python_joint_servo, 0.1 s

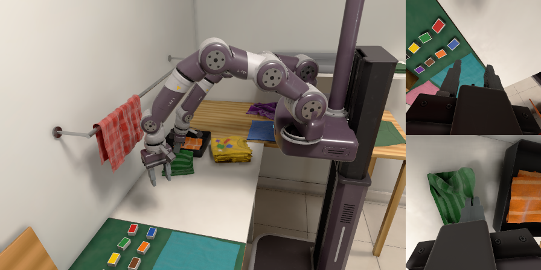R joints -21 78 -3 69 147 -25 -149, 605 -37 854, 31 -13 -94, 28 -93 22, 2. L joints 18 50 7 83 0 40 -64, 512 338 971, 0 -1 -100, -71 -70 1, 44. Torso joints 800. Base. Camera 128 1053 1565, 26 -84 -48, -96 -27 -5
right.servo_j([-0.362, 1.361, -0.049, 1.197, 2.573, -0.438, -2.606])
right.gripper.move(0.002)
left.servo_j([0.320, 0.872, 0.129, 1.446, 0.007, 0.697, -1.114])
left.gripper.move(0.044)
torso.move(0.800)
base.move(0.000, 0.000, 0.000)

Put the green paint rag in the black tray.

right.servo_j([-0.320, 1.359, -0.055, 1.184, 2.581, -0.469, -2.608])
right.gripper.move(0.000)
